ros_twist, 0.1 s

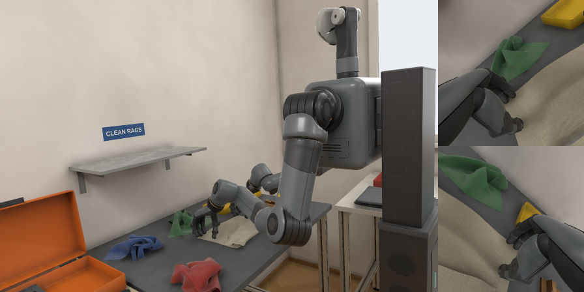R 540 -34 22, 4 0 -100, 100 8 4, 40, tips 17 18 123, 26 75 124, 6 75 125, -15 75 121. L 523 186 20, 4 0 -100, -100 -8 -4, 40, tips 17 -19 124, 26 -75 125, 6 -75 125, -15 -75 121. Base. Camera -297 927 502, 69 -71 -13, -72 -69 -8

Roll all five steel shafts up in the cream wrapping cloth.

right_twist: {linear: {x: -0.001, y: -0.002, z: -0.024}, angular: {x: 0.00, y: 0.00, z: 0.00}}
right_gripper: {position: 0.040}
right_thumb: {thumb_x: 0.000, thumb_y: 0.000, thumb_z: 0.000}
right_index: {index_x: 0.000, index_y: 0.000, index_z: 0.000}
right_middle: {middle_x: 0.000, middle_y: 0.000, middle_z: 0.000}
right_ring: {ring_x: 0.000, ring_y: 0.000, ring_z: 0.000}
left_twist: {linear: {x: 0.004, y: 0.003, z: -0.021}, angular: {x: 0.00, y: 0.00, z: 0.00}}
left_gripper: {position: 0.040}
left_thumb: {thumb_x: 0.000, thumb_y: 0.000, thumb_z: 0.000}
left_index: {index_x: 0.000, index_y: 0.000, index_z: 0.000}
left_middle: {middle_x: 0.000, middle_y: 0.000, middle_z: 0.000}
left_ring: {ring_x: 0.000, ring_y: 0.000, ring_z: 0.000}
cmd_vel: {linear: {x: 0.000, y: 0.000}, angular: {z: 0.00}}
